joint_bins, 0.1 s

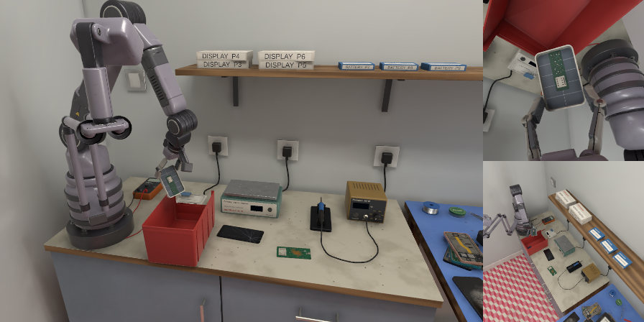R joints 52 28 129 -160 -54 7, 192 -156 990, -7 54 -84, -97 -24 -7, 59. Camera -104 -1027 1373, 50 78 -37, 84 -54 -1

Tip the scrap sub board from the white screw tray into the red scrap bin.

129 136 118 127 111 128 136
